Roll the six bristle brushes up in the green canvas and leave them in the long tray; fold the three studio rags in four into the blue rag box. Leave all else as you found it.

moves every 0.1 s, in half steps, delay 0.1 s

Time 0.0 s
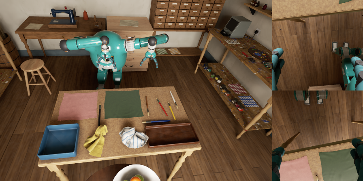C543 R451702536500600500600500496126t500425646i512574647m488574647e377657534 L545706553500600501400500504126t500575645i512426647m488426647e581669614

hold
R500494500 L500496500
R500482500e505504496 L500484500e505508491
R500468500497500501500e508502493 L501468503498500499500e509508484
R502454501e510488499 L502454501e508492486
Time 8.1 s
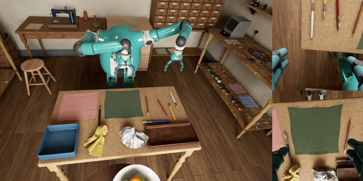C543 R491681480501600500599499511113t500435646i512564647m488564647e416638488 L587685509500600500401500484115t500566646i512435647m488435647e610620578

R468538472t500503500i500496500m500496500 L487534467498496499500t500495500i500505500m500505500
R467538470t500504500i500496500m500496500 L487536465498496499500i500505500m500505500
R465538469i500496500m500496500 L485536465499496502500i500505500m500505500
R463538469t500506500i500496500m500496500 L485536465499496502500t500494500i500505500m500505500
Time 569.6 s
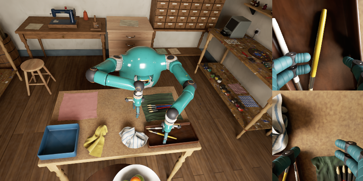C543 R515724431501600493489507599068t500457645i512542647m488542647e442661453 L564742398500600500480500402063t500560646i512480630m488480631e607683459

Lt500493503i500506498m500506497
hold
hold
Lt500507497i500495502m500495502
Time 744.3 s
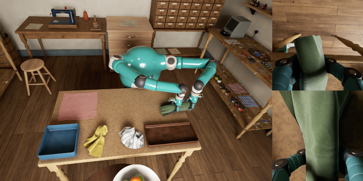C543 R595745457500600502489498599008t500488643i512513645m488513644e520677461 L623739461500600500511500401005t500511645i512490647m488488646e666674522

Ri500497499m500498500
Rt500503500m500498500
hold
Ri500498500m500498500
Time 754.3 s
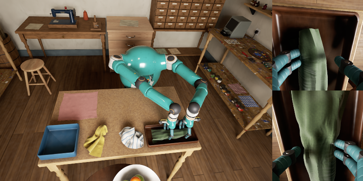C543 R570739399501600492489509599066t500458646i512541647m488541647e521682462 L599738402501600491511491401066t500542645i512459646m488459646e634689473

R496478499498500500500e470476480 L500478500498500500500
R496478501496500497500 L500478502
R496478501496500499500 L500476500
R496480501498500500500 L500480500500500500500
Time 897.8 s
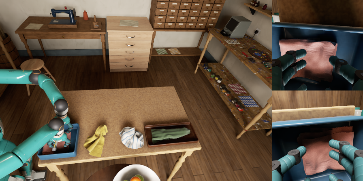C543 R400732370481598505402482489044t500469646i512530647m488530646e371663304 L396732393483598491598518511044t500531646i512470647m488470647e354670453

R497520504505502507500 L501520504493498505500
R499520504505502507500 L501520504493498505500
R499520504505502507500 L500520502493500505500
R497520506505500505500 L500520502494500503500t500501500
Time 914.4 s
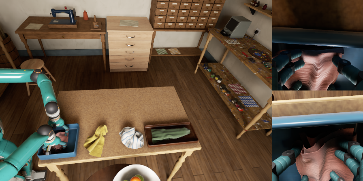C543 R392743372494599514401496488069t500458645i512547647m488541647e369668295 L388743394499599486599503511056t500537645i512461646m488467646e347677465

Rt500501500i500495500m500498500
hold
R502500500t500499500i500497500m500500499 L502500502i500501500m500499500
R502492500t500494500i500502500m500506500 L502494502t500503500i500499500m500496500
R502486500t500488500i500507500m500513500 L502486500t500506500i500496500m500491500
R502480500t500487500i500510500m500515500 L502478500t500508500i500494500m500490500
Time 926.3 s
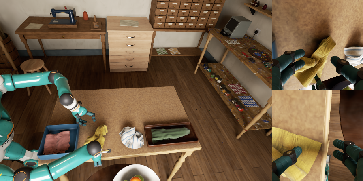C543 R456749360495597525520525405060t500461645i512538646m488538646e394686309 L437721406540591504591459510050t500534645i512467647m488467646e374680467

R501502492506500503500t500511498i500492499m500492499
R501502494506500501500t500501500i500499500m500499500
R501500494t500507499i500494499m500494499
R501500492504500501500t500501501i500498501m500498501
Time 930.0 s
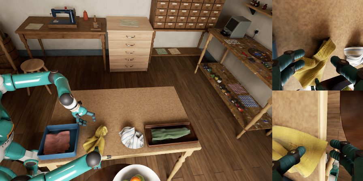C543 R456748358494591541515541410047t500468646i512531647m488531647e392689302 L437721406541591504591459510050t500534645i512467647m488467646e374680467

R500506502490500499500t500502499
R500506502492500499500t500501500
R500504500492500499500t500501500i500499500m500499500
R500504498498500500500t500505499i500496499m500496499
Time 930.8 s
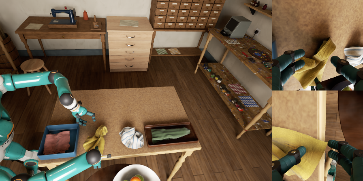C543 R456749357494593537515538409041t500469646i512527646m488527646e392689303 L437721406540591504591459510050t500534645i512467647m488467646e374680467

R501504492508500503500t500504500i500498500m500498500
R501504492508500503500t500505500
R501504494508500501500t500504501i500498501m500498501
R501502492508500501500t500505500
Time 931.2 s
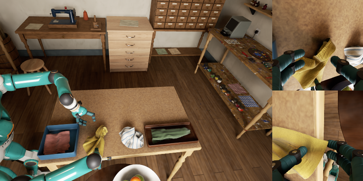C543 R456750356493590543515544411037t500471646i512525646m488525646e392690301 L437721406541591504591459510050t500534645i512467647m488467646e374680467

R501502492506500501500t500502499i500500501m500500501
R501504492506500501500t500509497i500494498m500494498
R501504494508500501500t500517495i500488496m500488496
Rt500522493i500484495m500484495
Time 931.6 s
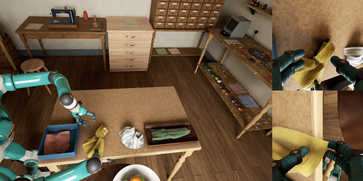C543 R456750355492587548515548414030t500474645i512521646m488521646e391691300 L437721406541591504591459510050t500534645i512467647m488467646e374680467

hold
Rt500511497i500494499m500494499
Rt500505499i500500501m500500501
Rt500502501i500503502m500503502
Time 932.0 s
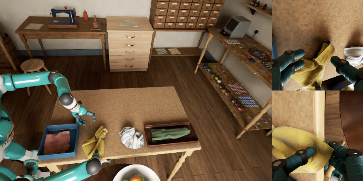C543 R456749356492586550515550415005t500486642i512508642m488508642e391692299 L437721406541591504591459510050t500534645i512467647m488467646e374680467

Rt500501501i500503502m500503502
Rt500501501i500503502m500503502
Rt500500501i500503502m500503502
hold
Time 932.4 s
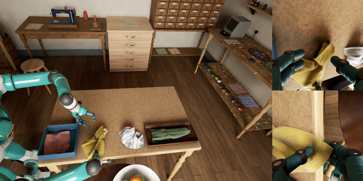C543 R456749355493586550514550415011t500484644i512512645m488512645e391692299 L437721406541591504591459510050t500534645i512467647m488467646e374680467

R500508500
hold
Rt500500501i500501500m500501500
R500506500t500499501i500502501m500502501
R500504500i500503501m500503501
R500502502
R500498502t500502501i500500501m500500501
R500496500t500503500i500496499m500496499
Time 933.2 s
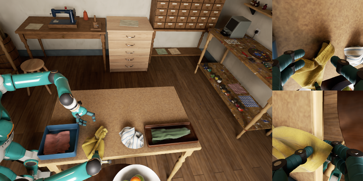C543 R456749354492587549514550415016t500483645i512515647m488515647e391691299 L437721406540591504591459510050t500534645i512467647m488467646e374680467

R502496500t500508497i500492497m500492497
R502496500t500514494i500487495m500487495
R500494502498500500500t500515493i500487495m500487495
R500494502t500512495i500490496m500490496
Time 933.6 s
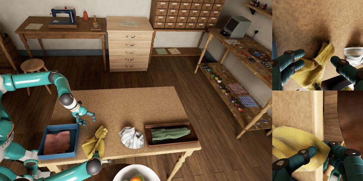C543 R456748354492587549514549414000t500492642i512507644m488506644e391691299 L437721406541591504591459510050t500534645i512467647m488467646e374680467

R500496500496500499500t500510496i500491497m500491497
R500496500
R500496500t500511495i500491496m500491496
R500496500498500500500t500512494i500489496m500490496
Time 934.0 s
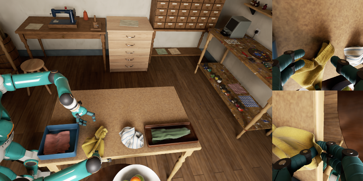C543 R456747355493588547514548413000t500493642i512505644m488504644e391690299 L437720406541591504591459510050t500534645i512467647m488467646e374680467

R500496500m500489495
R500498500498500500500t500513493
R500500500i500489495
Rm500489495
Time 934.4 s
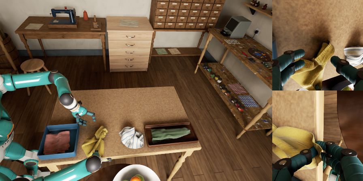C543 R456746354493589546515547413000t500494642i512503644m488504644e391689299 L437721406541591504591459510050t500534645i512467647m488467646e374680467

hold
R500500500
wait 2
R500496502 L502500502497500496500t500498500i500502500m500502500
R500490502498502500500t500514493 L503498504493498493500t500495499i500504499m500504499
R499488504 L507500507489498491500t500499500i500501500m500501500
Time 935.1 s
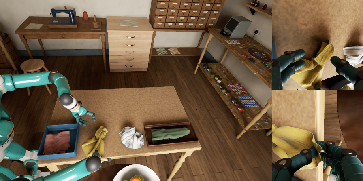C543 R456746355493589546514546413000t500494642i512503644m488503644e392689299 L437721406542591502590458510049t500533645i512468647m488468646e374680467

R498486504498502500500 L509500507487498490500t500495500i500504500m500504500
R498486504498504500500 L509500507485498488500t500501501i500500501m500500501
R499484504496504499500 L509498507485496488500m500499500
R499484504496504499500 L509498509485496488500t500501500m500500501
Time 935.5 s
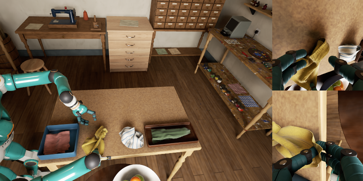C543 R456742356494589544512545411000t500494642i512504644m488504644e392688298 L439720407549587494586452517043t500530645i512471647m488470647e371682472

R499480506496504498500 L509498507483496488500t500499500i500501500m500501500
R497480506498506498500 L507500509481496488500t500495499i500504499m500504499
R497480506498506500500 L507500509481498489500t500498500i500502500m500502500
R499478506496506499500 L505498509483498492500t500497499i500503499m500503499
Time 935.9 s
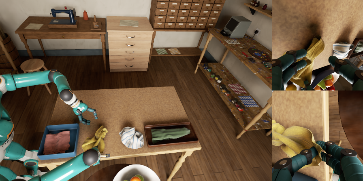C543 R456738357497590542509543410000t500494642i512504644m488504644e392685297 L441720408557581485581448526040t500529645i512472647m488472646e367686478

R499476508496506498500 L503498506483498492500t500501500i500499500m500500501
R497476508496508498500 L501500508483498492500i500499500
R497474510494512499500 L501500508485500494500t500501501
R496470514494516501500 L501498508485500494500
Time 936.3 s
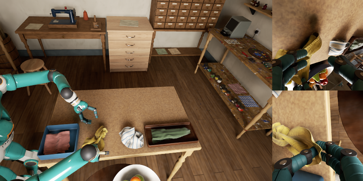C543 R456733358501592540505540408000t500494642i512504644m488504644e392683296 L442720410561575476578447533040t500529645i512472646m488472647e362690483

R494468515494518501500 L499500510483502494500
R492466515494520499500 L499500510483502494500
R492462515494524499500 L499498510485502494500
R492460517494526501500 L499498510485502494500
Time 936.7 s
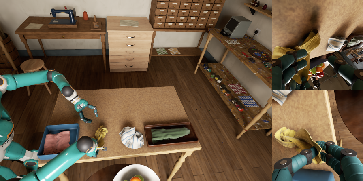C543 R455726361506593535492535407000t500494642i512504644m488504644e392679295 L442719411564569466576449539040t500529646i512472646m488472647e357693487

R491460519494526499500 L499500510485502494500
R491460519496526499500 L501498510485502494500
R492462517496528499500m500489495 L499500508485502494500
R492462515496528498500 L499500508484502496500
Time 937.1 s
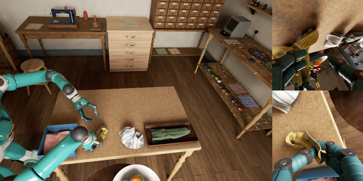C543 R453717365513595530473532409000t500494642i512504644m488503644e393673296 L442719413566562457575450544040t500529646i512472646m488472647e352696491

R490462515496526498500 L499500508484502496500e480506516
R491464511498524498500i500488495 L499500508484502496500
R493468511499522496500 L497502506486502498500
R495478505498514498500 L500498502490500499500
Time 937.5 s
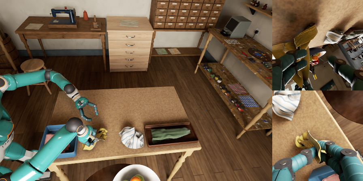C543 R452708369521595524455531416000t500494642i512503645m488503644e393667297 L441719415567554449575454549040t500529646i512472646m488472647e347698495

Rt500514493m500489494 L500500500
hold
R500502500
Ri500488494m500488494
hold
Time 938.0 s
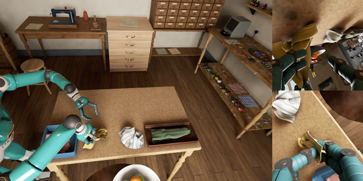C543 R451707369522595523454531417000t500494643i512503645m488503645e393667298 L441719415567553448574455550040t500529646i512472646m488472647e347699495

hold
R498490504500506498500 L498500502498502500500
R493476507501516496500 L496500503492502499500
R489466509499524494500 L495500505486502498500
R487464510499524494500t500514492 L494502503484504498500
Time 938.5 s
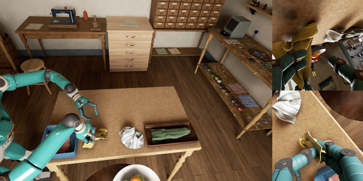C543 R450704370525594521448532421000t500494643i512503645m488503645e393664298 L441719415566551445575457551040t500529646i512472646m488472647e345699496

R487466510501524492500 L492502503486506500500
R487466510503524492500 L492502503486506500500
R487466508503524492500 L492500503486504500500
R487464508503524492500 L490500503486504500500
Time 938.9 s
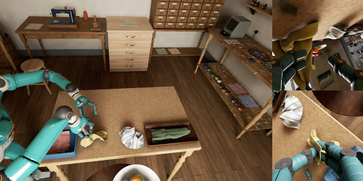C543 R448696372534593517436536432000t500495642i512503645m488503645e393660298 L439719415564544437577463552040t500529646i512472646m488472647e342701498

R487464508503522492500 L490500503486506500500
R485464508503522492500 L490502503486506500500
R487464508505522493500t500514493 L490502503486506500500
R487464506505520493500 L488500502488506500500e485508504
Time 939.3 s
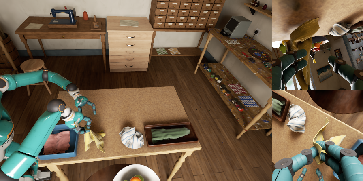C543 R445689373541590513429541443000t500495642i512503645m488503645e392657299 L437719416562539431579468553040t500529646i512472646m488472647e339702498

R487462506507520493500 L488502502486506502500e486512502
R487460506507520491500i500487494 L485502504484506502500e484522498
R487458506507520491500 L483504504483508504500e480532495
R487454506509520491500m500488494 L481504504481510504500e481536491
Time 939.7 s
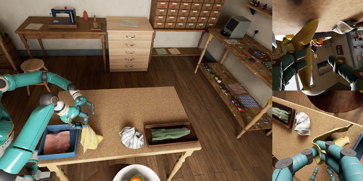C543 R443681375548587511424548456000t500495642i512504645m488503645e392652301 L434719416558531425581475552040t500529646i512472646m488472647e336706499

R487452506509520491500 L479504503479510505500e479540489
R487454506509520491500 L477504505479510505500
R487452506511520491500 L475504505479510505500
R487454504511518491500 L477506503481510506500
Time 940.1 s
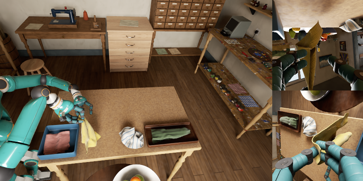C543 R440670376556583509422556472000t500496642i512504645m488502645e391647303 L429719417551522417586486549040t500529646i512472646m488472647e331714497

R488458502509516491500 L480506501483510506500
R490464503509514493500 L482504502485508506500
R492468503507512495500 L484504502487506504500
R494476503507508495500 L488502502490506503500
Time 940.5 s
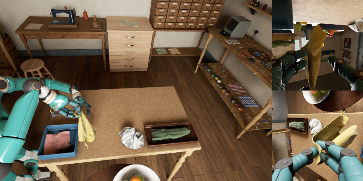C543 R438660377562578507423563487000t500496642i512504645m488502645e390642305 L424720417544512411590497544040t500529646i512472646m488472647e327721494

R496484501504506497500 L492502501492504503500
Ri500486493 L496500499496502501500
L500500500
hold
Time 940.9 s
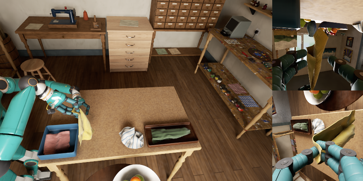C543 R437657377564576507424564491000t500496642i512504645m488502645e389641305 L423720418541509409591500542040t500529646i512472646m488472647e327722493

hold
hold
R498486500500500498500e498492502 L500486500500500498500e499482504
R494462501e490474503 L500464500e499456504
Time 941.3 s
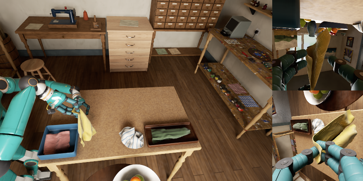C543 R437657377564577507424564491000t500496642i512504645m488502645e389641305 L423720417541509409591500541040t500529646i512472646m488472647e327721493

R490440501501500496500e478450501 L500444500502500496500e500436502
R492438499e472444500 L498440500e498432498
R498446500500500498500e469448502 L498446500500500500500e497434496
R502460500500500500500e467456504 L500460500e495442489
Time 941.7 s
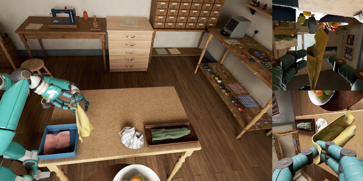C543 R435646377566575507426566491000t500496642i512504645m488502645e385632306 L423709418542508409591497541040t500529646i512472646m488472647e327710494

R508484501499500504500e467466504 L500484500500500502500e492454481
R512510502499500506500e477486503 L500510500499500506500e494474481
R512520502 L500520500
R508518501
